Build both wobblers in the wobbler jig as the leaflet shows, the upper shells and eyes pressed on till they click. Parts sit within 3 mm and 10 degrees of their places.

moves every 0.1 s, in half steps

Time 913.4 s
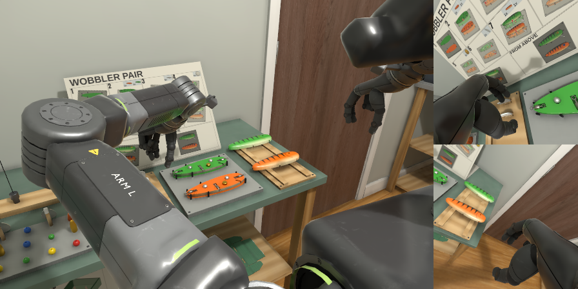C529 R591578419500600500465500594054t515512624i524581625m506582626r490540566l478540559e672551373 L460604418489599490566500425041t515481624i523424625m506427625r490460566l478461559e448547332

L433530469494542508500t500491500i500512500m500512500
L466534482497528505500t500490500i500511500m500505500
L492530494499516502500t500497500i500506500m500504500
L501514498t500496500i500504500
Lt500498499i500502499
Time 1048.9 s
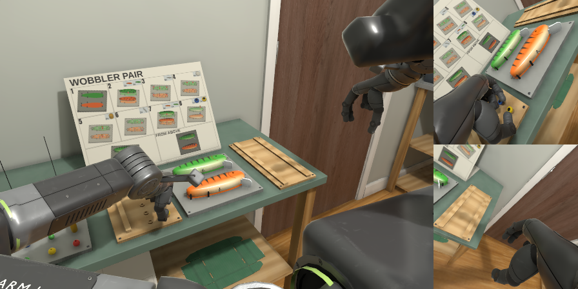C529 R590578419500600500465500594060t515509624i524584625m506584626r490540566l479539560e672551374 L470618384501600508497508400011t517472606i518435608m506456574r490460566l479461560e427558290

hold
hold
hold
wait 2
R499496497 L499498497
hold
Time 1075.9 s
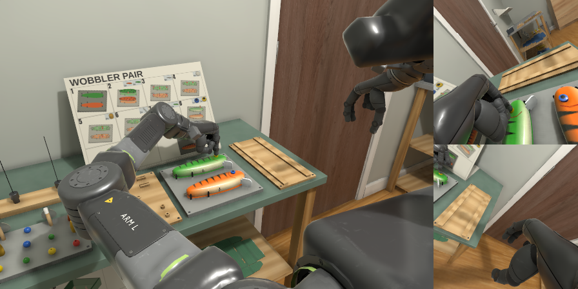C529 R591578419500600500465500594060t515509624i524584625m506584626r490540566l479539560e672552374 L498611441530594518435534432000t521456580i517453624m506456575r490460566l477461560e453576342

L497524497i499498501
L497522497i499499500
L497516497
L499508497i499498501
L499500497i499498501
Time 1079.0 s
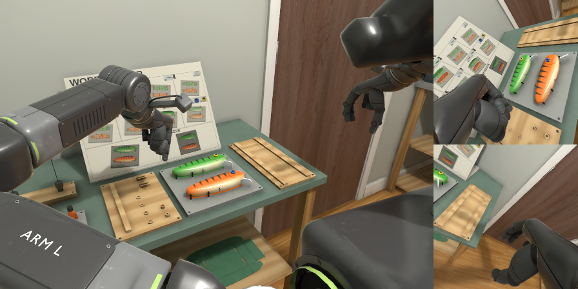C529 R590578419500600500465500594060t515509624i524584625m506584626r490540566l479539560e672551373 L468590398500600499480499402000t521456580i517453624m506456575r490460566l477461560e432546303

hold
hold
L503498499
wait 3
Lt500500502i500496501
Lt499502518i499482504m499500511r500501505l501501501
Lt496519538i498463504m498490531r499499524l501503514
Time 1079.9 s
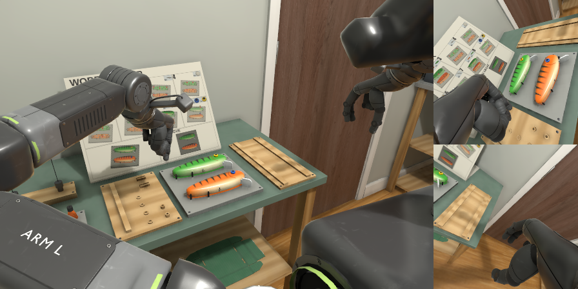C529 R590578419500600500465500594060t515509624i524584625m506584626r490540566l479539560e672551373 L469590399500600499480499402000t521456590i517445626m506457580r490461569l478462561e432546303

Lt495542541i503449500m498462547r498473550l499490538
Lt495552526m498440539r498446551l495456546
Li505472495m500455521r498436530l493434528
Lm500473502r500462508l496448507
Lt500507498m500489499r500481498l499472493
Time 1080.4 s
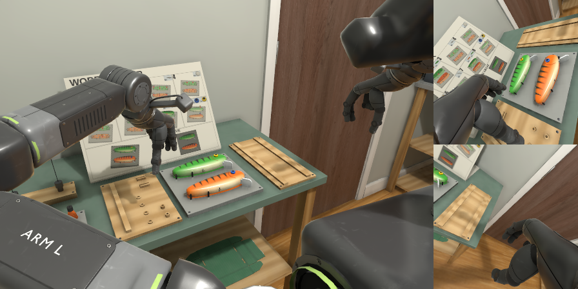C529 R590578419500600500465500594060t515509624i524584625m506584626r490540566l479539560e672551373 L469590399500600499480499402093t515509624i521400626m504401626r488401623l472405607e432546303

Lm500492499r500492498l500491495
Ll500495497
Ll500498499
Lr500499500l500499500
hold
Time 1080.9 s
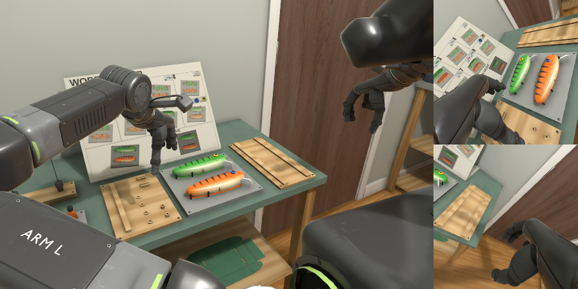C529 R590578419500600500465500594060t515509624i524584625m506584626r490540566l479539560e672551373 L469590399500600499480499402096t515512623i521398625m504394625r488393621l472395602e432546303

hold
hold
hold
hold
hold
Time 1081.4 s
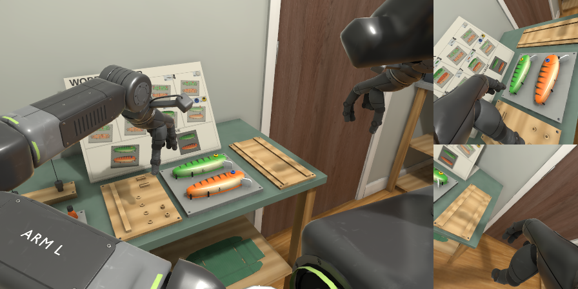C529 R590578419500600500465500594060t515509624i524584625m506584626r490540566l479539560e672551373 L469590399500600499480499402096t515512623i521398625m504394625r488393622l472396602e432546303

hold
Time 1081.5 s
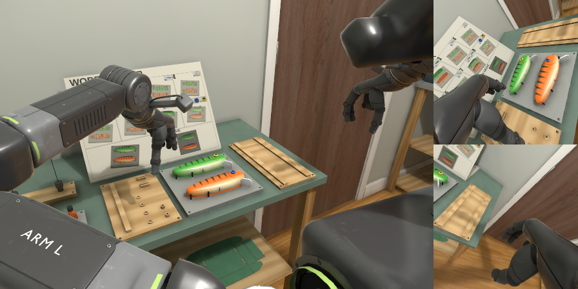C529 R590578419500600500465500594060t515509624i524584625m506584626r490540566l479539560e672551373 L469590399500600499480499402096t515512623i521398625m504394625r488393621l472396602e432546303

hold
hold
hold
hold
hold
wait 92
done
